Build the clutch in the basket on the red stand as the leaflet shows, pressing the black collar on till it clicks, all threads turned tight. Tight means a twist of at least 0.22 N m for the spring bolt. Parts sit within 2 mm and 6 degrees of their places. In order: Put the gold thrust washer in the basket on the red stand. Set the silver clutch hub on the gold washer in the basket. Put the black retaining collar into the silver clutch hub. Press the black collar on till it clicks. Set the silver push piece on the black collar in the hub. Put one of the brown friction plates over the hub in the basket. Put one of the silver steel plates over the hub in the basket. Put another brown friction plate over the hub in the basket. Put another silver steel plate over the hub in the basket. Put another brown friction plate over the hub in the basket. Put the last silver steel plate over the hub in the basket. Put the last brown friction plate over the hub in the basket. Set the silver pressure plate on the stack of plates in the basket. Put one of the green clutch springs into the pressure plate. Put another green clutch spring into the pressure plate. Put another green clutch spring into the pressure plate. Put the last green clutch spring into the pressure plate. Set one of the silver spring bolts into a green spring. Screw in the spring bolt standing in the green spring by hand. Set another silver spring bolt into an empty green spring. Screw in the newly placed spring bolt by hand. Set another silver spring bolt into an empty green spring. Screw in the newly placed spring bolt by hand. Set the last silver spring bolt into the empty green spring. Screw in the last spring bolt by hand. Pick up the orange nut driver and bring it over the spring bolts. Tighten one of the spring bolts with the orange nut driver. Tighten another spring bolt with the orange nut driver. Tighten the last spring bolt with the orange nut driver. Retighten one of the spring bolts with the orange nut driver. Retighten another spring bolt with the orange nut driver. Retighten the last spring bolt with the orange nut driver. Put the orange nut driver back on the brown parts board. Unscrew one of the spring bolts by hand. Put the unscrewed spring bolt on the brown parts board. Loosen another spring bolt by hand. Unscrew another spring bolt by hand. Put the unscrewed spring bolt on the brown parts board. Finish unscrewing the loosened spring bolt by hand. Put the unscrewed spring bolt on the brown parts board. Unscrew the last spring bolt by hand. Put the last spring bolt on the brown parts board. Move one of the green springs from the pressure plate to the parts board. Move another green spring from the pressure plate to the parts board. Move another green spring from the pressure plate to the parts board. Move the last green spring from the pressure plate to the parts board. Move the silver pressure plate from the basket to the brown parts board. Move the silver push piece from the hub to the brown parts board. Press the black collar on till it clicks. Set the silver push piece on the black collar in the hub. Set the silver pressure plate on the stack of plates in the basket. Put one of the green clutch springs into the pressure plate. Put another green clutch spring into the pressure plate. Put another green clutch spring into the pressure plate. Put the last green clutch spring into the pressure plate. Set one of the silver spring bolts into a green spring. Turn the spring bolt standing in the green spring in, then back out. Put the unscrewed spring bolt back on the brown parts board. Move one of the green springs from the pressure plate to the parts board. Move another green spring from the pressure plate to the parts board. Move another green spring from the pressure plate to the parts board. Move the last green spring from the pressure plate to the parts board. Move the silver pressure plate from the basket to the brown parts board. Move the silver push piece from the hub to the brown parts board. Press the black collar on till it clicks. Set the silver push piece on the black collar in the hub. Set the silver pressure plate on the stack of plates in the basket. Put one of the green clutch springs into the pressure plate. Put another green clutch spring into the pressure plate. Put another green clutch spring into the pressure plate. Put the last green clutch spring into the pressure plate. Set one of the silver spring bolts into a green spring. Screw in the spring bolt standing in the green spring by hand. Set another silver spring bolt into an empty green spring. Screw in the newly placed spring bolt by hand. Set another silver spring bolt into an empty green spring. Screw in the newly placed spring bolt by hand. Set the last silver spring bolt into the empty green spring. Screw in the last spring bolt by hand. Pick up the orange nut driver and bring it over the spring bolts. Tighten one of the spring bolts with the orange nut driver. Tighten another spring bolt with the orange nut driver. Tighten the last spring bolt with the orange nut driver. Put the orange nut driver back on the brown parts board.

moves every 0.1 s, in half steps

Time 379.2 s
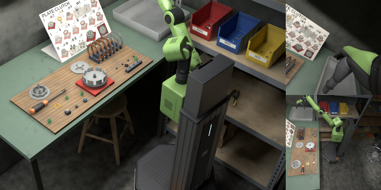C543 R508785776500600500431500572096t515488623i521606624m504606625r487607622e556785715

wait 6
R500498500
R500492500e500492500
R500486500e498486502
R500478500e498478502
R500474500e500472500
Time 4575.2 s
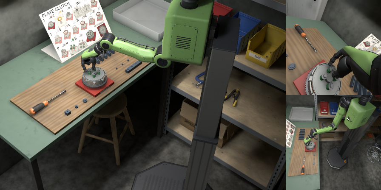C543 R444830656500600500406500533003t501534625i529559626m506545576r490541567e539789634

Rt506507500i496493499
Rt506505500i496495499
Ri497497499
Rt505503499i497497499
Rt506502499i497498499
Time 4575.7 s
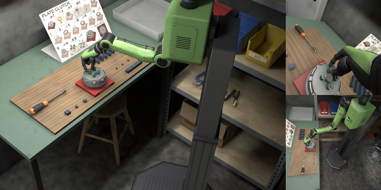C543 R444830656500600500406500533000t505537625i525556626m506545576r490541567e539789634

Rt507502499i496498499
Rt507502499i495498498
Rt507502499
Rt507503499i496497498
Rt507503499
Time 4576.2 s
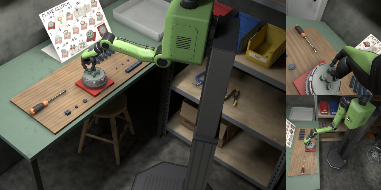C543 R444830656500600500406500533003t510534624i519559626m506545576r490541567e539789634

Rt504498500i498502500
Rt502496500i500504500
Rt500494500i500506500
Rt498496500i502504500
Rt494499500i505501500
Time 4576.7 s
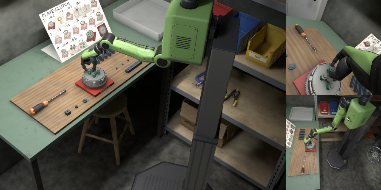C543 R444830656500600500406500533012t511528624i520565626m506545576r490541567e539789634

Rt491504500i509496500
Rt490506500i509494500
Rt494507500i505494500
Rt500507500i500494500
Rt505507500i497493499
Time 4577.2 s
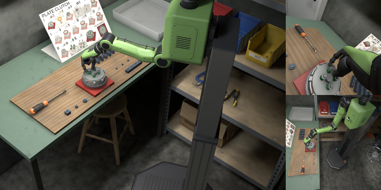C543 R444830656500600500406500533000t502536624i528557626m506545576r490541567e539789634

Rt506506500i495493499
Rt506503500i497496499
hold
Ri498497499
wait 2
Rt505502500i498497499
hold
Rt505502499
Ri498497498
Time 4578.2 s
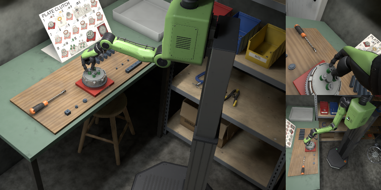C543 R444830656500600500406500533000t506536625i524557626m506545576r490541567e539789634

Rt500498500i500502500
Rt498496500i503505500
Rt497496500
Rt497498500i503502500
Rt497501500i503499500
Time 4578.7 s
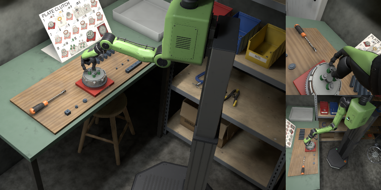C543 R444830656500600500406500533006t504532624i527561626m506545576r490541567e539789634

Rt497502500i503498500
Rt499503500i502497500
Rt501504500i499496499
Rt504505500i496494499
Rt506506500i495493499
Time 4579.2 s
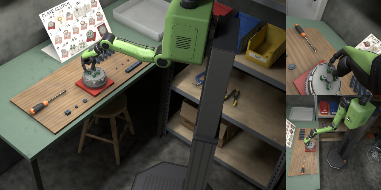C543 R444830656500600500406500533000t503537624i528556625m506545576r490541567e539789634

Rt506504500i496496499
hold
Ri498497499
Rt504503500
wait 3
Ri498497499
hold
Rt503504499
Rt501501499i501499499
Rt498497500i504502500
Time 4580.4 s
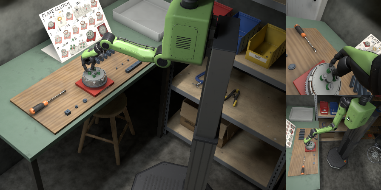C543 R444830656500600500406500533000t504537624i525557626m506545576r490541567e539789634

Ri504503500
Rt500495500i500505500
Rt505494500i494506500
Rt510494500i490506500
Rt511495500i490504500
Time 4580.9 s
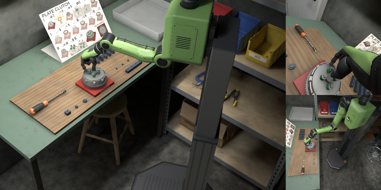C543 R444830656500600500406500533009t508530625i522564626m506545576r490541567e539789634

Rt499501500i501500500
Rt502500500i497501500m500499498r500499499
Rt502500500
Rt504506500i495497499
Ri499493500
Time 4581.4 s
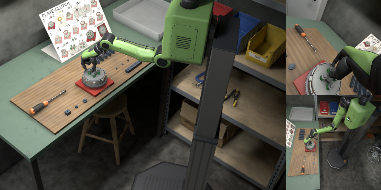C543 R444830656500600500406500533010t514530625i516565626m506544574r490540566e539789634

Rt501506500i500493500
Rt501500500i501494500
Rt501506498i501495498m500500499r500500499
Rt501508498m500500497r500500497
Ri500496498
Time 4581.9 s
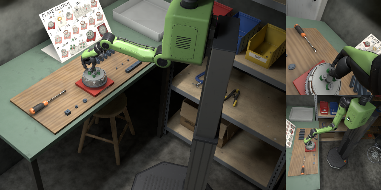C543 R444830656500600500406500533005t515532625i516561626m506544572r490540564e539789634

Rt500507498m500500497r500500497
Rm500500497r500500497
hold
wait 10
Rt500502499i500498499m500500501r500500501
Rt500496500i500504500m500500502r500500502
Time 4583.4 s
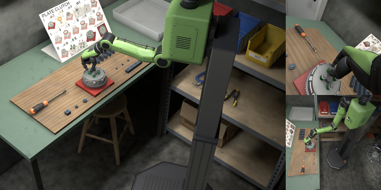C543 R444830656500600500406500533005t515532624i515561626m507544570r490540561e539789634

Rt499496500i501505500m500500503r500500503
Rt494498500i505503500m500500503r500500503
Rt490502500i510499500m500500503
Rt488505500i511495500r500500502
Rt492507500i508493500m500501502r500500502
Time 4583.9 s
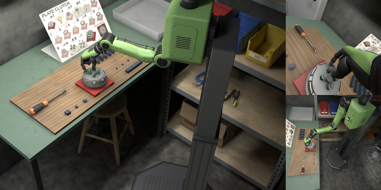C543 R444830656500600500406500533005t503532625i527562626m507544574r490540565e539789634

Rt497507500i502494500
Rt503507500i498493499
Rt506507500i496493499m500500501r500500501
Rt506504500i497496499
Ri497497499
Rt506502500i497498499m500500501
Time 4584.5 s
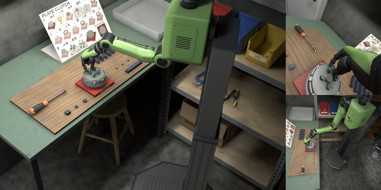C543 R444830656500600500406500533000t504538625i525556626m507545576r490540567e539789634

Rt507501499i496498499r500500501
Rt508501499i495498499
Rt509502499i495498499
Rt509502499i495498499
Rt509503499i496497499
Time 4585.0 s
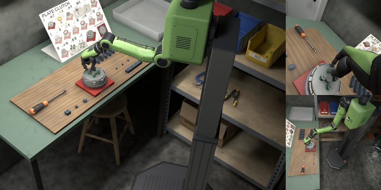C543 R444829656500600500406500533001t509535624i518559626m507545576r490540568e539789634

hold
Rt505498500i499503500
Rt503494500i499506500
Rt503494500i499506500
Rt498496500i502504500
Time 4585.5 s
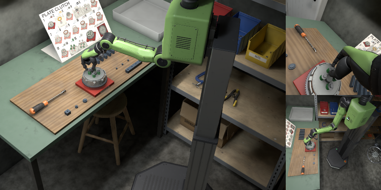C543 R444830656500600500406500533009t515530624i515564626m507545576r490540568e539789634

Rt491500500i507500500
Rt487504500i512496500
Rt488507500i511494500
Rt494507500i505494499
Rt501507500i500493499
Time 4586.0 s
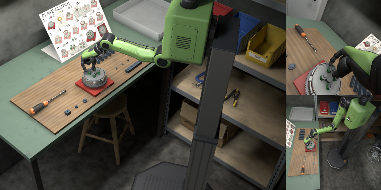C543 R444830656500600500406500533002t501535624i528560626m507545576r490540568e539789634

Rt505507500i496493499
Rt506505500
Ri497497499
Rt506502500i497498499
Rt506502500i496498499
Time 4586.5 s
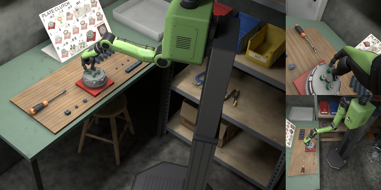C543 R444830656500600500406500533000t504538625i524557626m507545576r490540568e539789634

Rt508501499i496498499
Rt508502499i495498499
Rt509502499i495498499
Rt508503499i495498499
Rt508503499
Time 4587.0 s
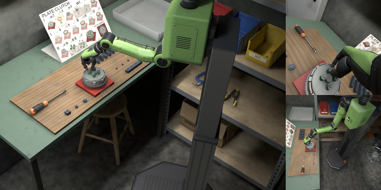C543 R444829656499600500406500533001t511536624i517558625m507545576r490540568e539789634

Rt505498500i498503500
Rt504495500i499506500
Rt503493500i499507500
Rt500495500i500505500
Rt494498500i506502500
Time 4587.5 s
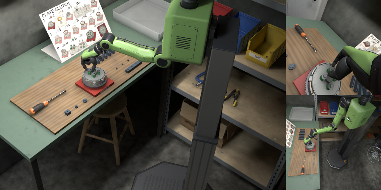C543 R444830656500600500406500533011t515529624i516565625m507545576r490540568e539789634

Rt488503500i510498500
Rt487506500i512494500
Rt492507500i508493500
Rt498507500i502494500
Rt504507500i497493499
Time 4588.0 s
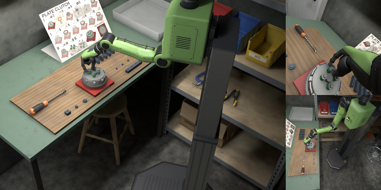C543 R444830656500600500406500533000t502537624i528557625m507545576r490540568e539789634

Rt505507500i495493499
Rt506504500i497496499
Ri497498499
Rt506502499i497498499
Rt507502499i496498499
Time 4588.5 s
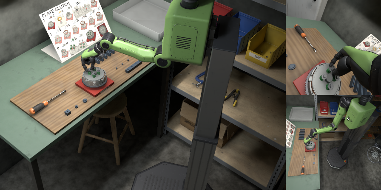C543 R444830656500600500406500533000t505537625i524557626m507545576r490540568e539789634

Rt508501499i496499499
R500504500t508502499i495499499
Rt509502499i495498499
Rt508502499i496498499
Rt508503499
